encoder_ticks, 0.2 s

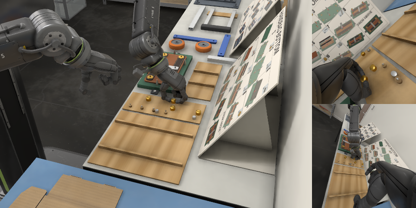R joints 114 70 -104 118 107 -57 -8, 457 -206 205, 0 1 -100, 57 82 1, 39, tips 13 4 97, 13 74 98, 5 37 63, -8 34 55, -18 33 50. L joints 97 21 -122 99 48 -57 99, 556 45 4, 0 -1 -100, -100 0 0, 6, tips 14 -25 91, 15 -51 92, 5 -37 62, -8 -34 55, -18 -32 50. Torso joints 647. Base. Camera 794 -787 663, -27 75 -61, 95 32 -2
3349,2844,869,3395,3264,1397,1953,39,13,4,97,13,74,98,5,37,63,-8,34,55,-18,33,50,3149,2287,659,3173,2599,1395,3174,6,14,-25,91,15,-51,92,5,-37,62,-8,-34,55,-18,-32,50,647,0,0,2048

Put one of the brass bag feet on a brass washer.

3349,2845,869,3395,3264,1397,1953,39,13,4,96,13,74,98,5,37,63,-8,34,55,-18,33,49,3159,2292,663,3182,2608,1390,3168,0,15,-30,88,16,-46,89,5,-37,59,-8,-34,53,-17,-32,48,647,0,0,2048
